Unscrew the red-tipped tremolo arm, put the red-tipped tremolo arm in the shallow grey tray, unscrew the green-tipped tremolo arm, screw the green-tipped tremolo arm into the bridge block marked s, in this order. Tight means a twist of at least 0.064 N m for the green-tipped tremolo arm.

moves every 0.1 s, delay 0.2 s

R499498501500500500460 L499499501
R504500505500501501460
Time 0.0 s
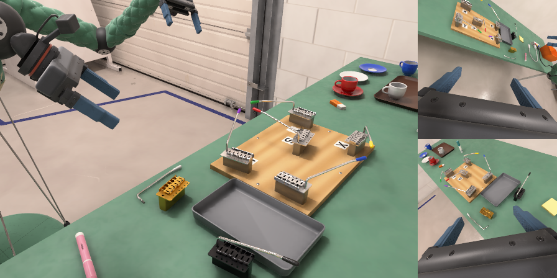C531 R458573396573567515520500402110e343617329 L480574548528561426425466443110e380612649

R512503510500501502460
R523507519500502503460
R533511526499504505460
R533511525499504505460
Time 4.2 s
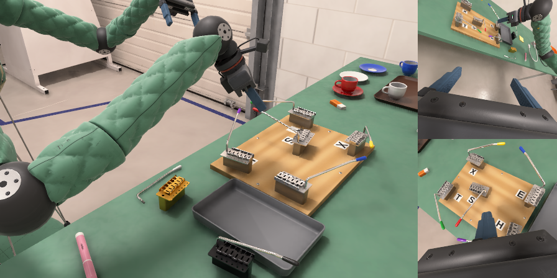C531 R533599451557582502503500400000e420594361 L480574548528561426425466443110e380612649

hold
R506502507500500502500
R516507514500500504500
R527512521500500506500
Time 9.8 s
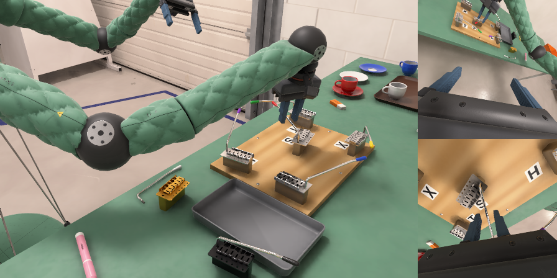C531 R553616466494598517406500466028e445593404 L480574549528561426425465443110e380612650

hold
R498499500500500500472
R498499501
hold
R499498500500499500500
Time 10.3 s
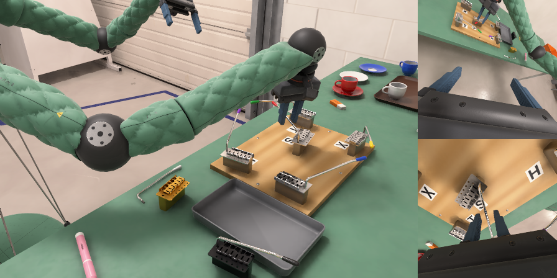C531 R552616467494598517406500466028e444594404 L480574549528561426425465443110e380612650

R497498499500496500500
R495498498500492500500
R492498496500485500500e504488498
R489498495500479500500e504483492
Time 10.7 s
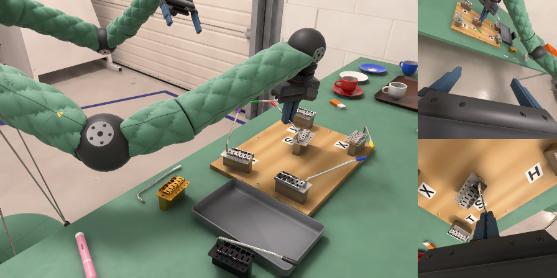C531 R552616467493598516407500463003e444594404 L480574549528561426425465443110e380612650

R488498492499475499500e504480489
R488498490499473499500e503482491
R489497490500474500500e503484495
R491497491500476500500e503482495
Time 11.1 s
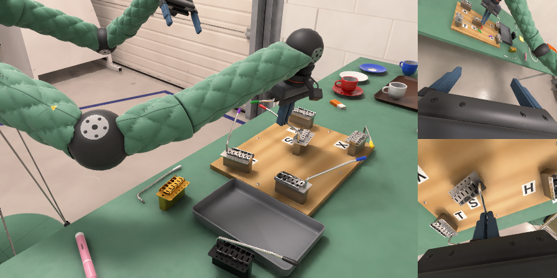C531 R548616464489598513423500436003e444589398 L480574549528561426425465443110e380612650

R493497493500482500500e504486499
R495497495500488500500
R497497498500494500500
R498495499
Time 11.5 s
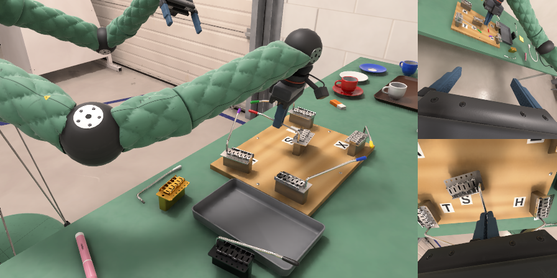C531 R545616460485598509447500415003e444582392 L480574549528561426425465443110e380612650

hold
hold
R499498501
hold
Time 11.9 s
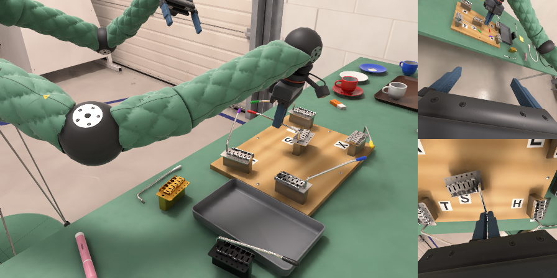C531 R544615460485598509449500414005e444581391 L480574548528561426425465443110e380612650

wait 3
R499498501
hold
hold
R498491501e505491506
R498483501e507482504
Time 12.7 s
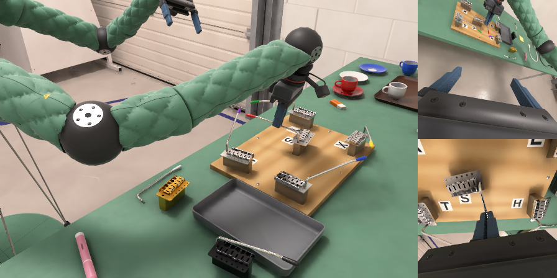C531 R544615460485598509449500414003e444581392 L480574549528561426425465443110e380612650

R499470501e508477505
R499461498500500499500e507471502
R496457487500501497500e501473491
R493461472500503495500e494482480
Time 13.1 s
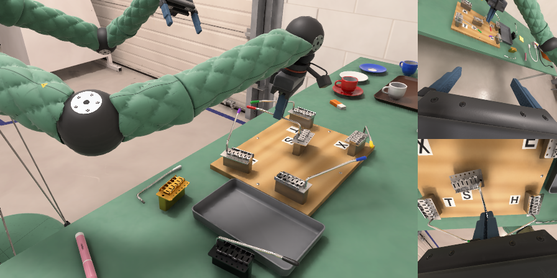C531 R544607460485598509449500414003e445575390 L480574548528561426425465443110e380612650

R490474456500505493500
R488488448500505491500
R487497444500506490500
R487498443500506490500 L499499500
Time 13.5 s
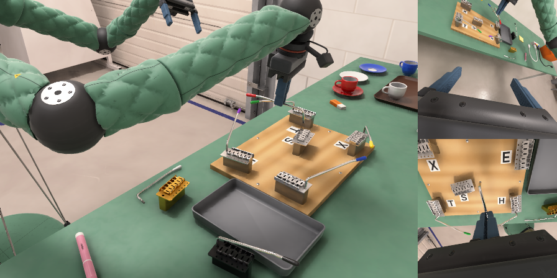C531 R541594446494599509445504416003e441566378 L479574549528561426425465443110e380612650

R487499443500506490500
R487497445501506489500
R487497444501506489500
R486499442501506490500
